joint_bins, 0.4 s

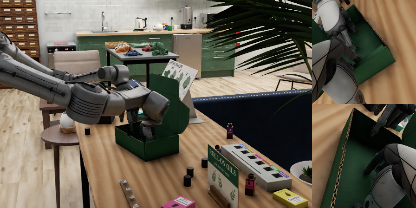R joints 60 35 -65 78 96 -55 -47, 673 -64 15, 1 0 -100, 1 100 0, 42, tips 12 11 130, 16 91 132, 7 47 80, -11 44 71. L joints 41 34 -40 101 63 -77 -18, 626 111 60, -2 11 -99, -31 94 12, 66, tips 9 10 133, 22 -100 137, 7 -45 78, -11 -44 71. Torso joints 721. Base. Camera 330 -1430 571, 26 93 -26, 96 -27 -1

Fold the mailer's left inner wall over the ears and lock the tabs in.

128 128 128 128 128 128 128 102 128 128 128 128 128 128 128 128 128 128 128 128 137 127 120 126 125 114 136 161 128 128 128 127 128 128 128 128 128 128 128 128 128 128 128 128
